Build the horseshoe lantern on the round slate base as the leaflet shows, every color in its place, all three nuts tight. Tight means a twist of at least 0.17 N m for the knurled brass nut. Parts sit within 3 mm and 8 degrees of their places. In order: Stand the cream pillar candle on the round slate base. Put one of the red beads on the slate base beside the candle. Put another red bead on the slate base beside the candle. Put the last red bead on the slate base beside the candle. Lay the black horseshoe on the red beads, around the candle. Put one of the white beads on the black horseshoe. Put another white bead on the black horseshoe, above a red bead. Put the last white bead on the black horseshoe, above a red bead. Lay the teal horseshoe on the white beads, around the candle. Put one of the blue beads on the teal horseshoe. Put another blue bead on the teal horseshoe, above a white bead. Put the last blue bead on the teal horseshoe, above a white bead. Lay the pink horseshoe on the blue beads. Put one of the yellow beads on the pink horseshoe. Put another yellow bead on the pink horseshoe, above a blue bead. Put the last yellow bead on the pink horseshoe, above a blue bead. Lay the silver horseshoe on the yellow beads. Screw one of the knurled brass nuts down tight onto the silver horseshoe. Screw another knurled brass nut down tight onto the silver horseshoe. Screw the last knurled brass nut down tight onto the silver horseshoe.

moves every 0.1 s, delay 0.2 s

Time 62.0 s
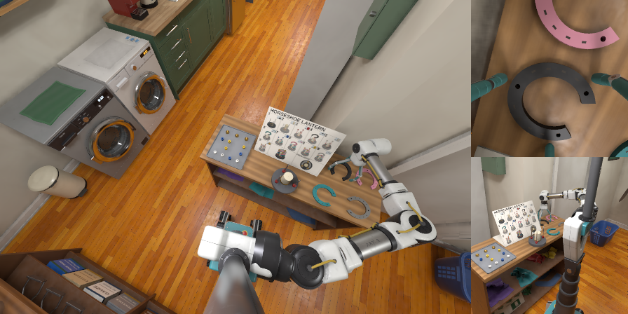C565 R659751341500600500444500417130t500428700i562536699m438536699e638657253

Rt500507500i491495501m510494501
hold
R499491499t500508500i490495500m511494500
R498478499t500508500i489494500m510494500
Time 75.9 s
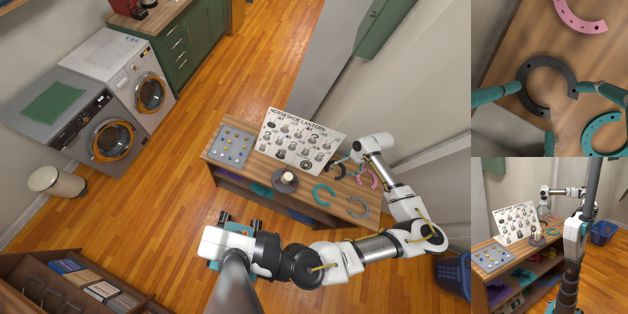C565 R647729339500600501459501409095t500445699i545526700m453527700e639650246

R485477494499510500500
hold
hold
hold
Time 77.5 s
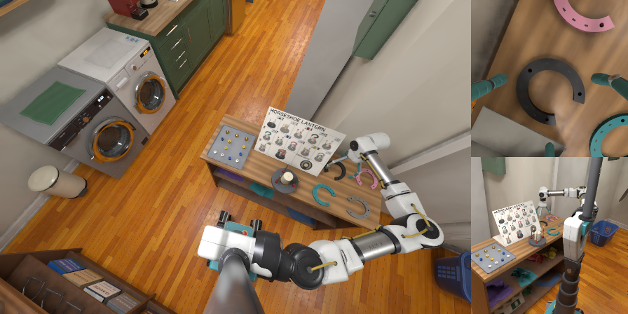C565 R649743342500600500456500410138t500425699i566538700m435538700e638655251

hold
R498512499e500510502
R498524500500499500500
R498528499
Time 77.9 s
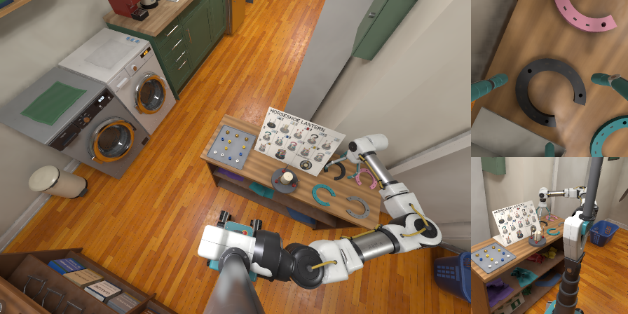C565 R650743342500600500456500410138t500425699i566538700m435538700e638655251

R499519501
R498509499
hold
hold
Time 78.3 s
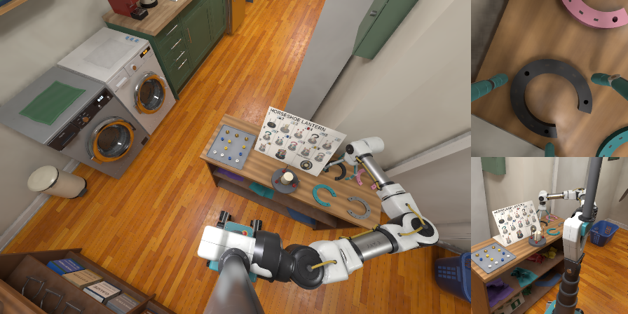C565 R649750341500600500457500410138t500425699i566538700m435538700e638657251

hold
hold
Rt500506500i496498500m504497500
Rt500511500i491495500m509495500
Rt500506500i491495500m508495500
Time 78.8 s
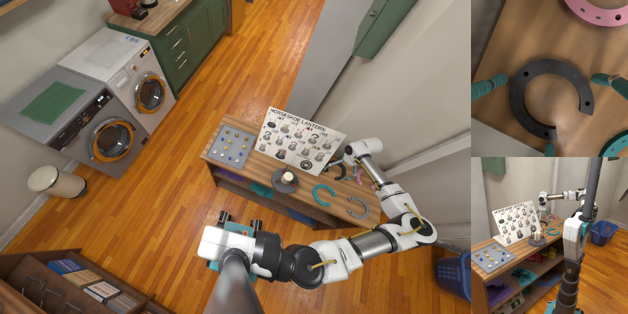C565 R649751341500600500457500410136t500426699i565537700m436537700e638657251

Rt500501500i497498500m504498500
Rt500506500i495497500m505497500
Rt500516501i484491501m517490501
Rt500517501i482490501m518489501
Rt500508501i491495501m510494501
R499494499t500507500i491495500m509495500
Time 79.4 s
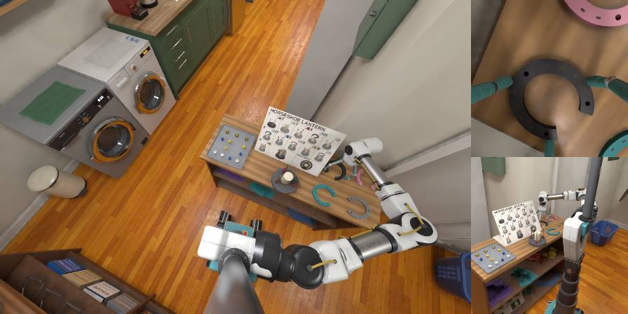C565 R649750341500600500457500410116t500438700i557533700m443533700e638657251

R498480499t500509500i489494500m511494500
R497459498t500510500i487493500m513493500
R495438497t500494500i504503500m496503500
R490427496500505500500t500487500i512507500m488507500
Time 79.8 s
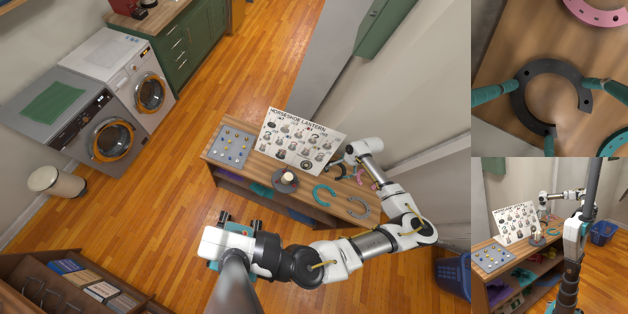C565 R649747341500600500457500410093t500447700i546526700m454526700e638656250

R488435495500509500500e501482494
R490459496i505503499m495503499
R494482497499504500500
hold
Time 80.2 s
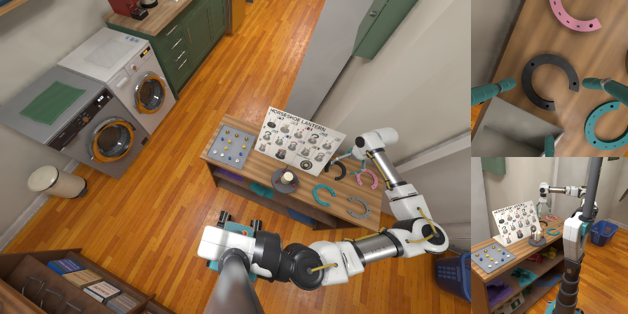C565 R647725340500600501451501413115t500436700i555532700m445532700e639650247

hold
R504497501t500499500i501501500m499501500
R508498503500499500500t500493499i506504500m494504500
R509515504500497500500t500489499i510506500m490505500
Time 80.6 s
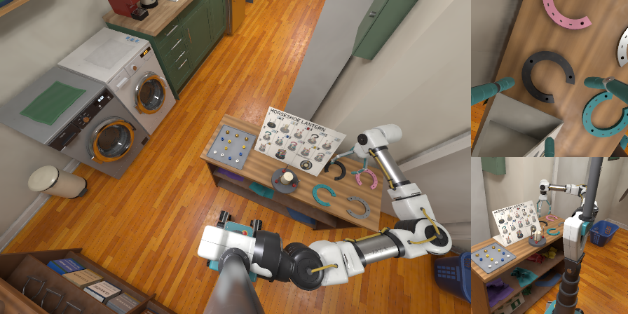C565 R646723340500600500450500414116t500435700i556532699m444532699e639650248

R506535503500496500500t500491500i508504500m492504500
R504546501500495500500
R501544500501496500500
R499534499501496500500
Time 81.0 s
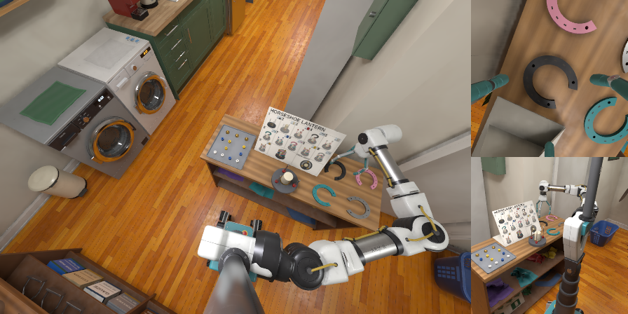C565 R649730341500600499453499412138t500424699i565537700m435537699e639653250

R498524499501497499500
R499512499
hold
R499500499
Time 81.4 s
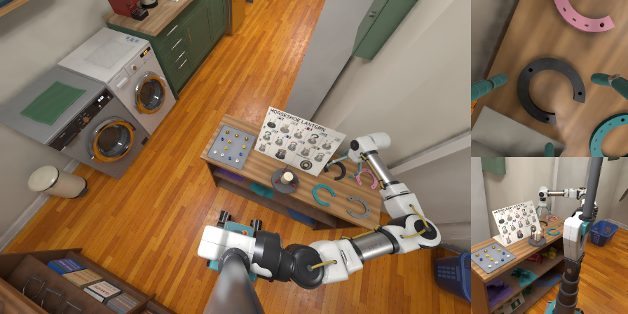C565 R649742342500600500457500410138t500424700i565537700m435537699e638656250

hold
hold
R498513499e499501504
R498525499
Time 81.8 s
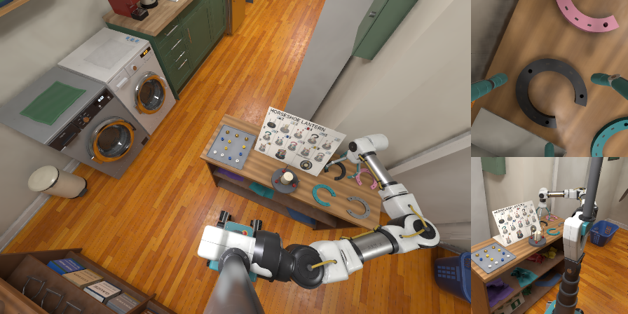C565 R650743342500600500457500410138t500424700i565537700m435537699e638657250

R498528499
R499520499
R499509499
hold
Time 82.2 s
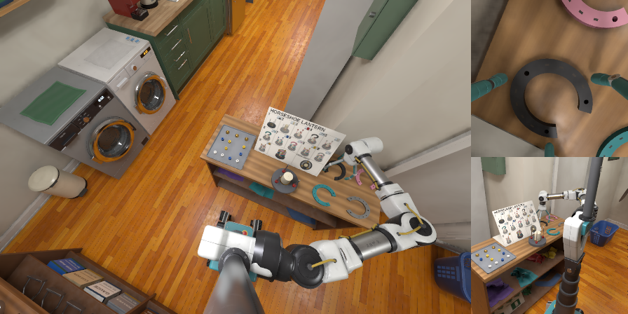C565 R649752342500600500457500410138t500424700i565537700m435537699e638658252

R498499499500500500500
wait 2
Rt500505500i495498500m505497500
Rt500511500i491495500m509495500
Rt500504501i495497501m506497501
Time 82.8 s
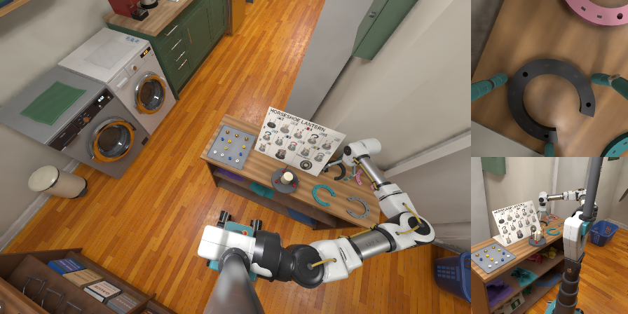C565 R649753341500600500457500410138t500424700i565537700m435537699e638659252

Rt500511501i485491501m515492501
Rt500520500i474485500m526485500
Rt500525499i468482498m531482498
R499491499m531482499
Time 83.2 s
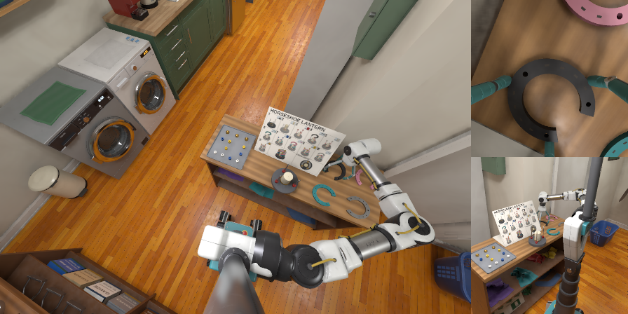C565 R649753342500600500457500410123t500432700i559534700m441534700e638659252

R499476499t500522500
R498455499
R495436498
R489424496500504500500
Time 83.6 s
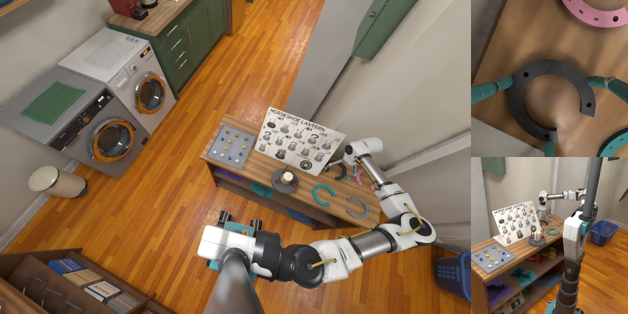C565 R649747341500600500457500410122t500433700i558534700m441534700e638657250

R483421493500513500500e502478492
R472425489500522500500e501480490
R460434484500528500500e501481487
R447450478500532500500
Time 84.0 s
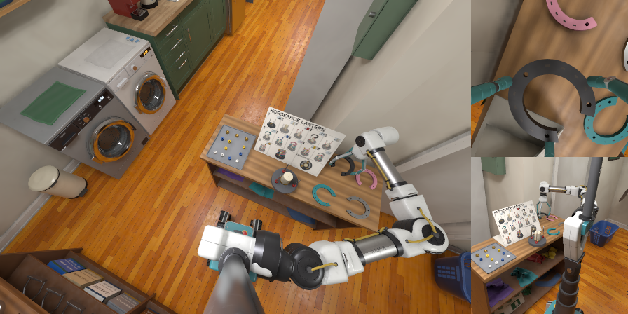C565 R644722340500600501446501416122t500433700i558534700m441534700e639650246

R437469473499535500500
R429484471499537501500
R425494471499539501500
R423497474500539501500
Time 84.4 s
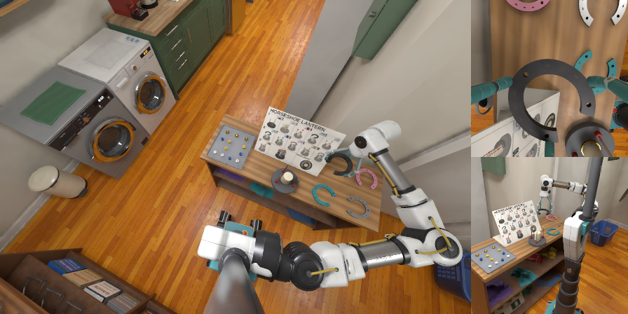C565 R625708331501600501417501445122t500433700i558534700m441534700e640647241

R422499477499539501500i469484498e499495504
R421499483499538501500e497491515
R420499490499536501500e494488528
R422500496500533501500e491488536
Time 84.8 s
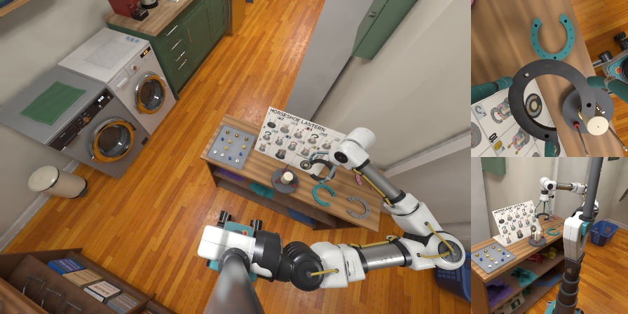C565 R599708323501600501401501489122t500433700i558534700m441534700e639645242

R428501501500529501500e489489540
R444505502500522501500e490493533
R463510501500513502500e493499521
R481511500
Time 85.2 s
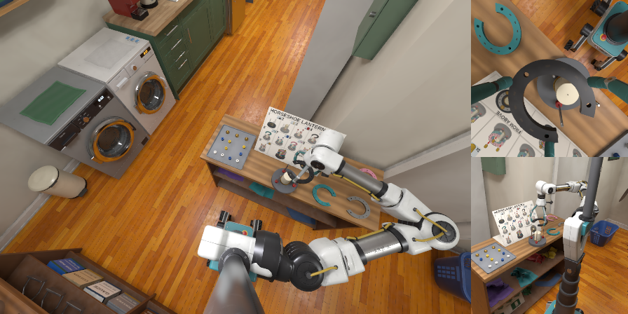C565 R574709323501600501403501525122t500433700i558535700m441534700e636641256

R492507499
hold
R499499499500500500500m532483498
hold
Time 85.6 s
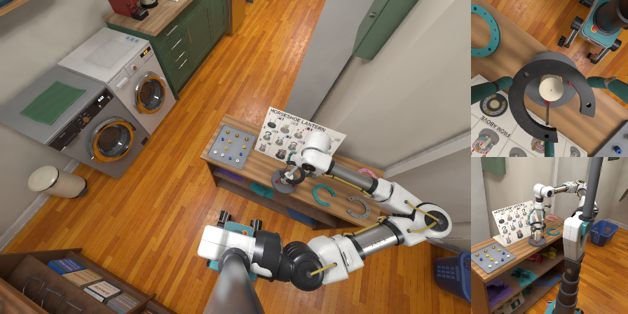C565 R570713323500600501404500529122t500433700i558534700m441534700e635642259

hold
R498497499
hold
R498500499
R499502499
R499504499
R499505499
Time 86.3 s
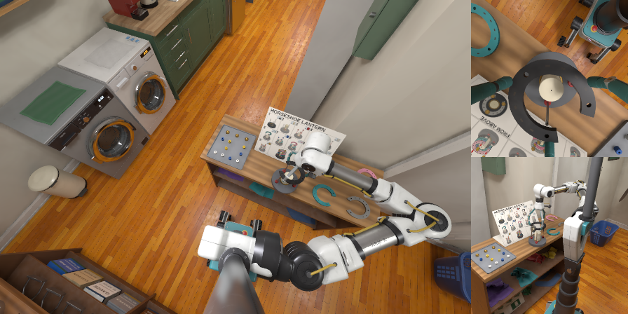C565 R570713323500600500404500529122t500433700i558534700m441534700e635642259

R499505499
R499505499
R499505499
R498505499
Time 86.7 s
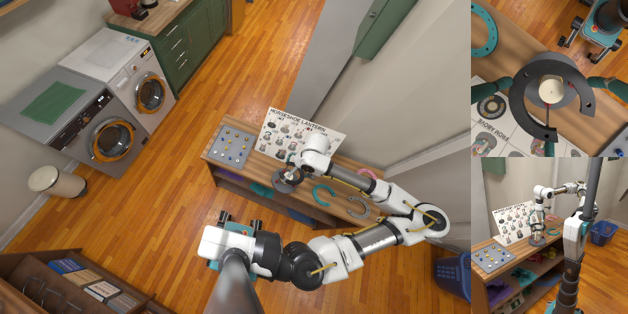C565 R570716323500600500404500529122t500433700i558534700m441534700e636643259

R498504499
R498504500
R499504500
R499505499
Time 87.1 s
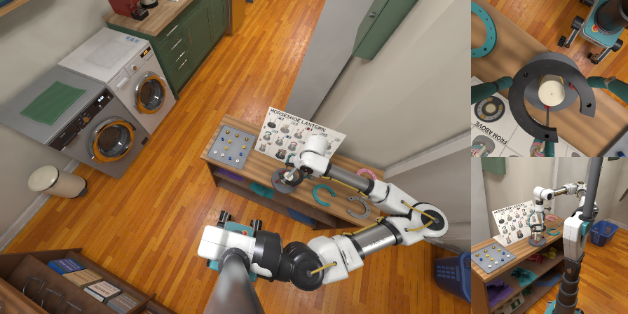C565 R570718323500600500404500529122t500433700i558534700m441534700e636644259

R499504499
R498502499
hold
hold
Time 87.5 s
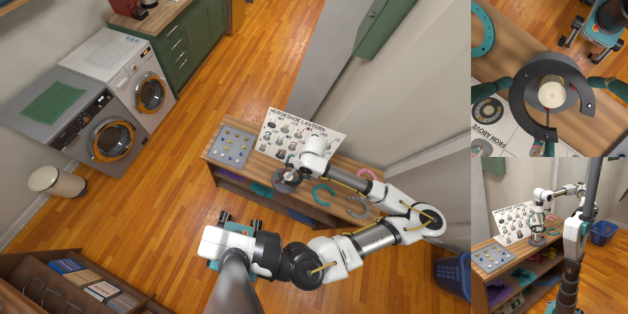C565 R570721323500600500404500529122t500433700i558534700m441534700e636645259

R499498499
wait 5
R499505499
R499513499
R498525499
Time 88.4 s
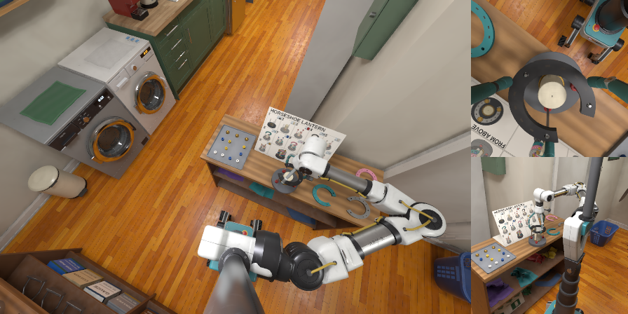C565 R570721323500600500404500529122t500433700i558534700m441534700e636646259

R498534499e501514500
R498540499e501516500
R499540499e501516500
R499530499
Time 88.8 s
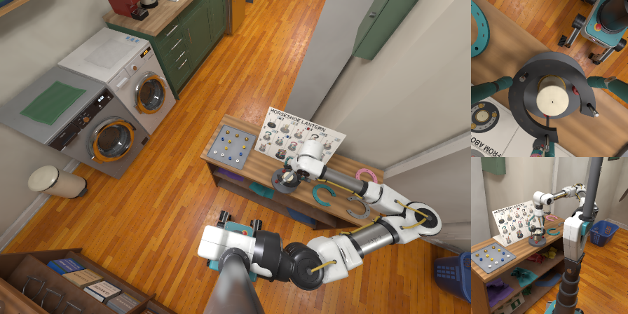C565 R570731323500600500404500529122t500433700i558534700m441534700e636650260

R499517499
R499506499
hold
Ri468484498m533483498
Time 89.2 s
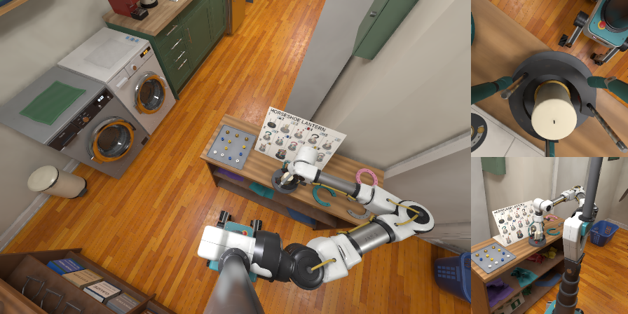C565 R570741322500600500404500529122t500433700i558534700m441534700e636653260

hold
hold
R498499500t500511500i484492500m516492500
Rt500499500i500499500m500499500
Ri501500500m499500500
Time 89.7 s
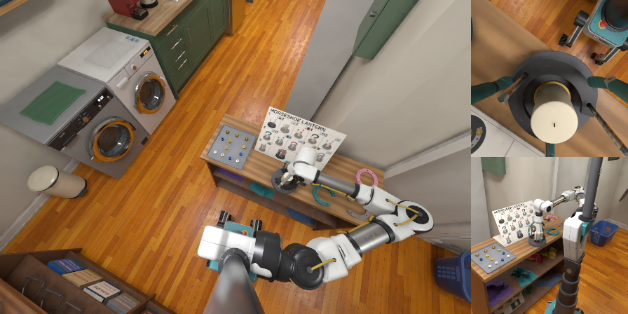C565 R570741322500600500404500529122t500433700i558535700m441535700e636653260

R499497499t500498500i501500500m499500500
R499491499t500499500i501501500m499501500
R499482499t500498500i502501500m498501500
R499469499t500493500i506503500m494503500
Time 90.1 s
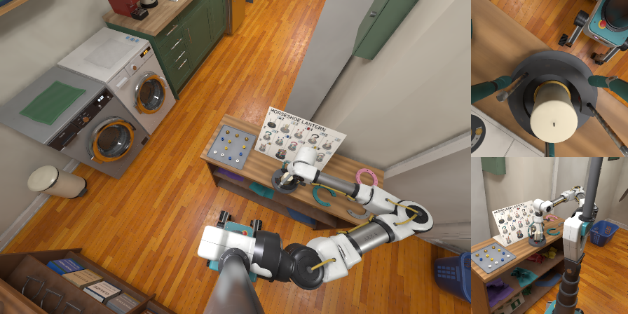C565 R570740323500600500404500529127t500431699i561535700m439536700e636653260

R498458499i505502500m496502500
R498450499
R498447499e500477494
R499452499
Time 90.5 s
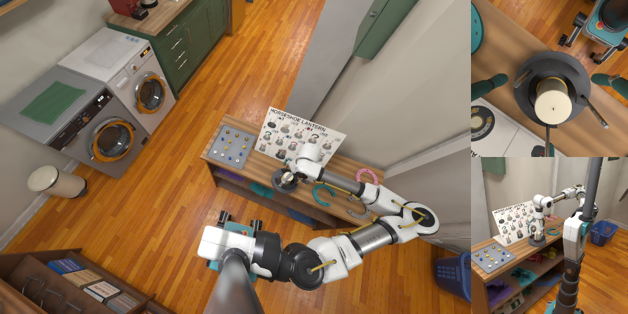C565 R570728323500600501404500530139t500424699i566538700m435538700e636648259

R499462499m499500500
R499477499
hold
hold
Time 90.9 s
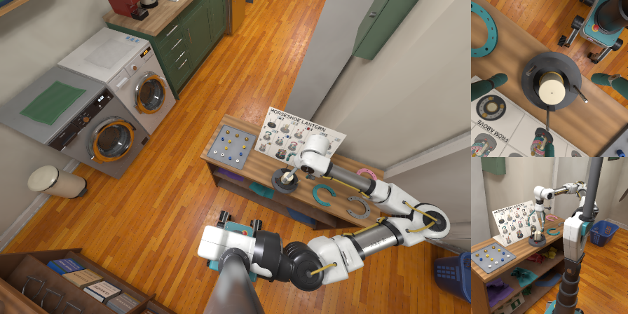C565 R570714323500600501404500529139t500424699i566538700m434538700e636642258

hold
R488490504t500503500i498499500m502499500
R476483509t500509500i493496500m507496500
R455484519500501500500t500512500i490494500m510494500
R439493527500504500500t500512500i490494500m510494500e470485556
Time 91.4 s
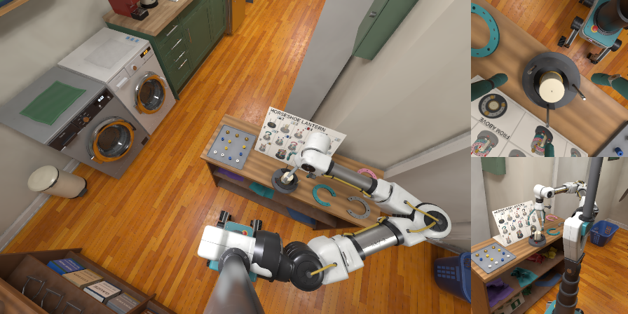C565 R568712324500600500404500529136t500426699i565537700m435537700e634640262

R428504531499506500500t500512500i490494500m510494500e461487565
R425511532500508500500t500512500i490494500m510494500
R425515531500510500500t500512500i490494500m510494500
R426518530501511500500t500512500i490494500m510494500
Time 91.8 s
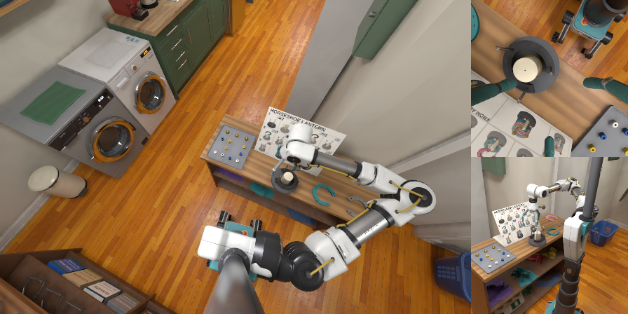C565 R548711332500600499406500534104t500443699i551529700m448529700e620635284

R427521531501511501500t500512500i489494500m511494500e445508553
R428524530501511501500t500512500i489494500m511494500e443511548
R430530529501511501500t500512500i489494500m511494500e442515543
R435537527501511501500t500512500i489494500m511494500e445520537
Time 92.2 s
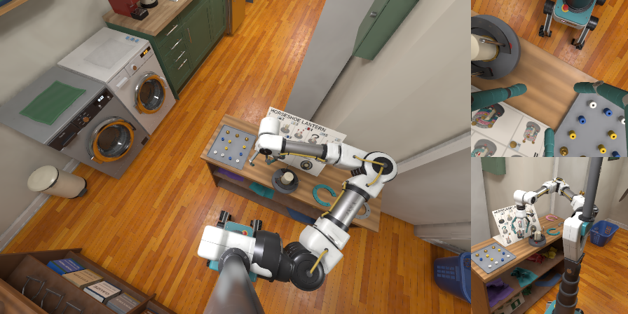C565 R523717343501600499411501546073t500459699i538522700m462522700e601637304

R449545521501510501500t500512500i489494500m511494500
R464548514501508501500t500505500i490494500m511494500
R481543507502506501500t500505500i495497500m505497500
R492533503t500501500i499499500
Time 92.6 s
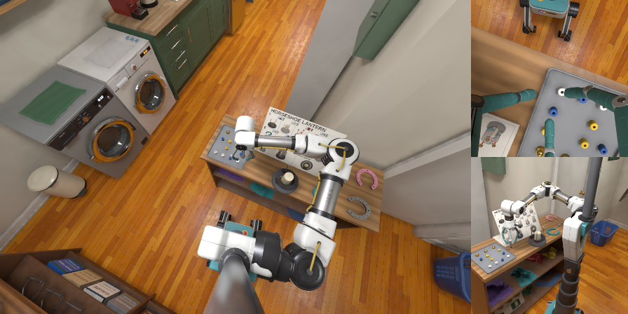C565 R503731352500600499418501557041t500475700i524514700m476514700e583645315

R498519500t500508498i493496497m507496497
Rt500501500i498499500m502499500
R499501499500500500500t500505499i493496498m507496498
R499499499t500498501i502501501m498501501
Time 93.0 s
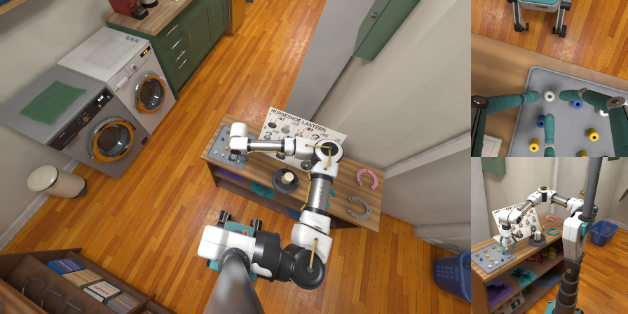C565 R499742353500600500420500560026t500480698i517510698m483510698e582651316

hold
R499501499t500497501
R499509499
R499519499
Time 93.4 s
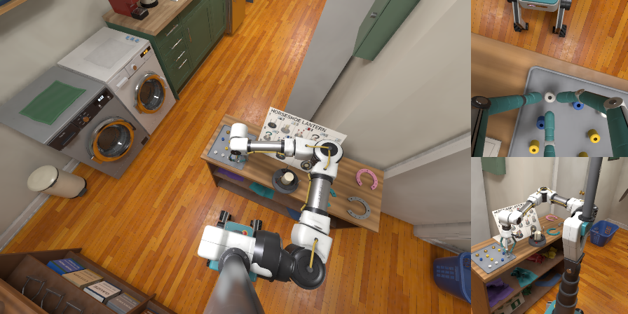C565 R499743353500600500420500560028t500479699i518510699m482510699e582651316

R499522500
R499519500
R499511499e498504501
R499505499
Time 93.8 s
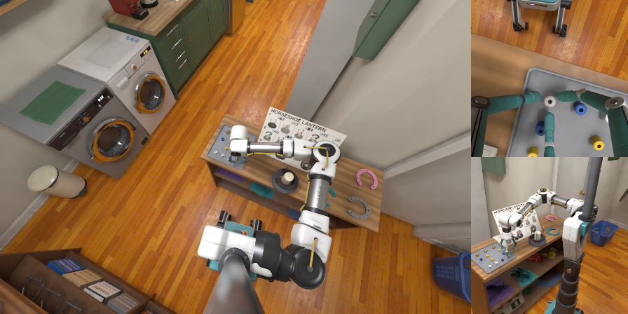C565 R499749353500600500420500560029t500479700i518510699m482510699e581655317

hold
hold
hold
Rt500503500i499499501m501499501
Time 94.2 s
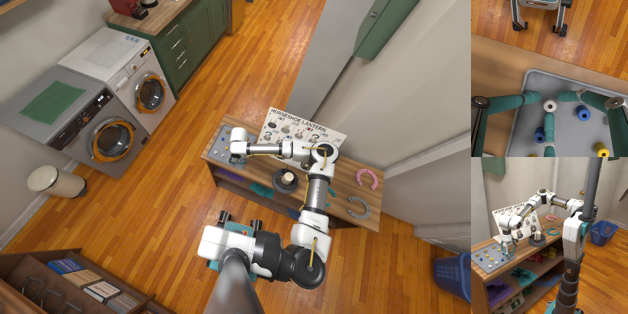C565 R499751353500600500420500560029t500479700i518510699m482510699e581655317

Rt500505500i497498501m503498501
Rt500505500i496498500m504498500
Rt500505500i495497500m505497500
Rt500502499i497499499m503498499
Rt500506498i492496497m508496497
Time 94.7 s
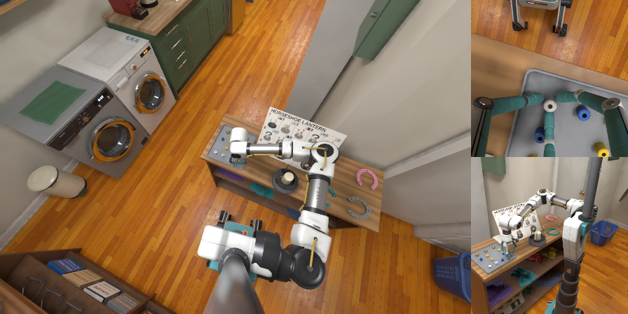C565 R499751353500600500420500560019t500485700i514508700m486508700e581655317

Rt500501500i499499500m501499500
Rt500504499i494497498m506497498
R499497499t500506498i491495497m509495497
R499485499
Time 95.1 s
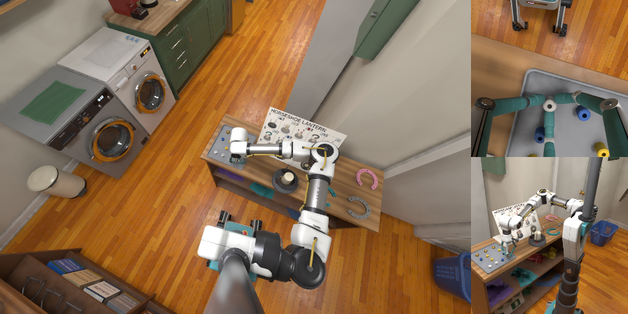C565 R499751353500600500420500560015t500486699i512507699m487507699e581655317

R500470499
R507452496i492496498
R516441491
R531441484
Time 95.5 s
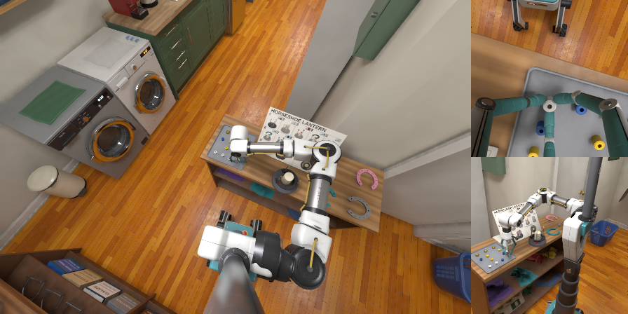C565 R500742353500600500420500560014t500487699i511506699m488507699e583650316

R544448478e545469472
R554460474e550474466
R559468471
R562475469
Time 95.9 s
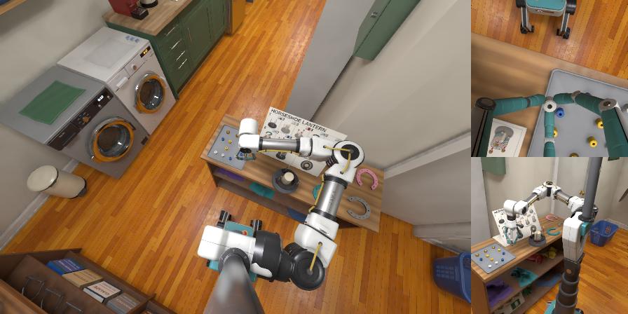C565 R514724347499600501420499560014t500487699i511506699m488507699e597639307

R564478469
R564480469
R564482469e548496442
R564484469
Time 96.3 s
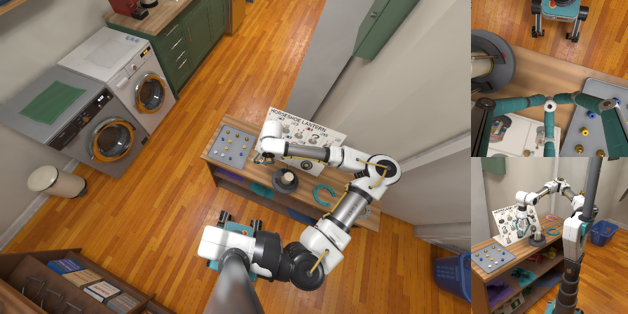C565 R536716337499600501420499560014t500487699i511506699m488507699e616637290

R564487468
R565490468
R564494468
R560498470
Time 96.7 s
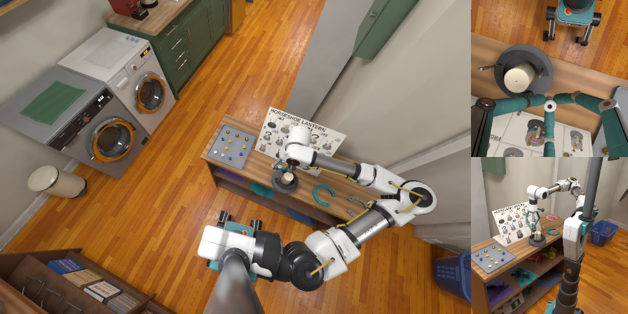C565 R559711326499600501420499560014t500487699i511506699m488507699e631638268

R552502474e520513441
R537507482t500505499i491497497
R522510489
R508508495
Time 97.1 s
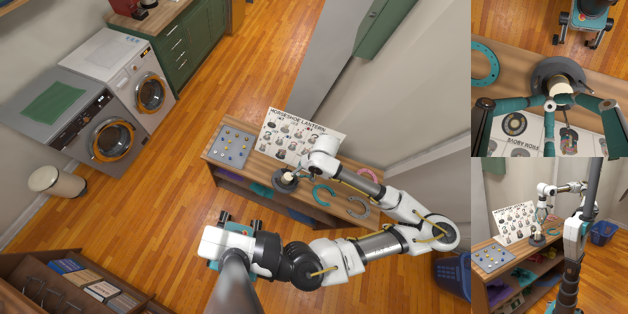C565 R578712318499600500420499560014t500487699i511507699m488507699e638642248

R502504498
hold
R498499499500500499500
R498499499
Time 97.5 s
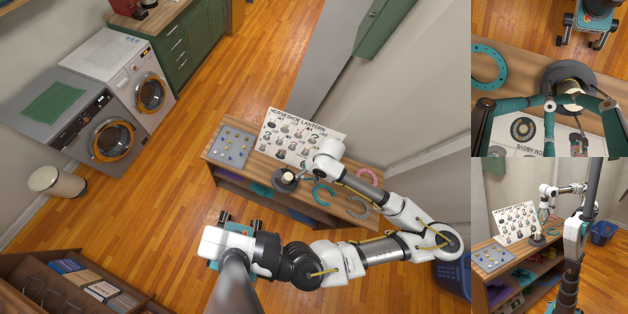C565 R581714316500600500420500560014t500487699i511507699m488507699e639644246

hold
R498500497
R498501495
R498502494
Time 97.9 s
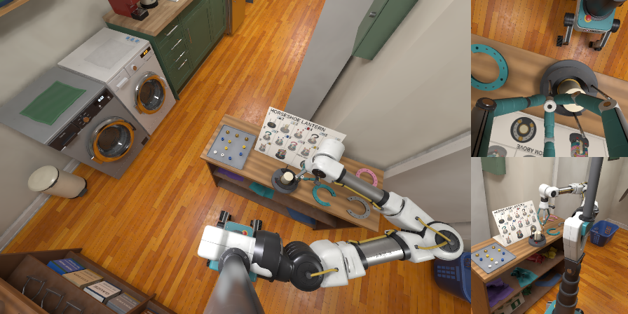C565 R581714316500600500420500560014t500487699i511507699m488507699e639644246

R498502494
R498503494
R498504495
R498505497
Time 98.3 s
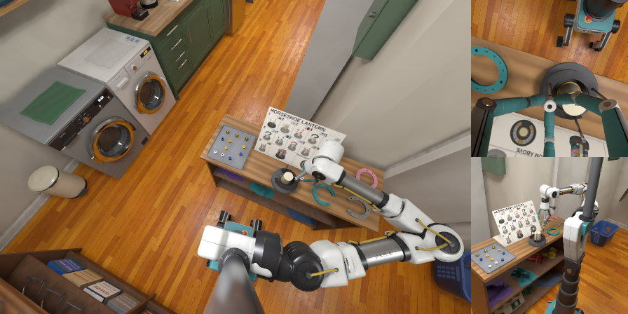C565 R581716314500600500420500560014t500487699i511507699m488507699e639645245

R498505499
hold
R498502499i492495497
hold
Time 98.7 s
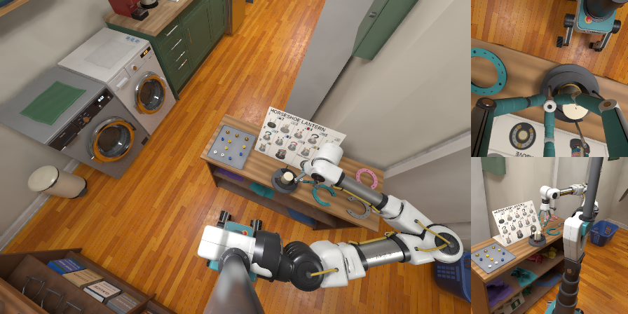C565 R581718314500600500420500560014t500487699i511507699m488507699e640645244

hold
hold
R499501500
R499504500
R499510500
